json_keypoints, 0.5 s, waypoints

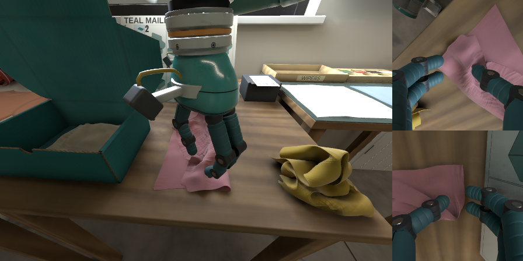R 622 -95 38, 0 0 -100, 96 -28 0, 19, tips 0 -19 146, 12 18 147, -12 17 147. L 333 -60 73, -6 -4 -100, 85 51 -7, 35, tips 0 27 146, 12 -25 147, -12 -26 146. Base. Head -12 38. Camera 190 -18 240, 77 -16 -61, -21 -98 0
{"right": {"points": [622.7, -95.2, 158.1, 603.6, -89.5, 38.2, 641.3, -100.6, 38.1], "thumb": [0.0, -19.0, 145.6], "index": [11.5, 17.6, 146.8], "middle": [-11.5, 17.3, 146.8]}, "left": {"points": [340.1, -55.3, 192.5, 356.7, -45.7, 70.9, 309.8, -73.9, 74.7], "thumb": [0.0, 26.6, 145.7], "index": [11.5, -25.2, 146.5], "middle": [-11.5, -25.6, 146.2]}, "base": [0.0, 0.0, 0.000], "head": [-0.210, 0.662]}

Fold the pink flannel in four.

{"right": {"points": [615.5, -80.4, 162.3, 591.3, -73.1, 42.4, 639.2, -87.2, 42.3], "thumb": [0.0, -24.2, 145.2], "index": [11.5, 23.2, 146.4], "middle": [-11.5, 23.0, 146.6]}, "left": {"points": [353.1, -18.5, 187.5, 378.1, -18.7, 66.9, 323.4, -17.9, 68.0], "thumb": [0.0, 26.6, 145.8], "index": [11.5, -26.0, 146.3], "middle": [-11.5, -25.4, 146.2]}}
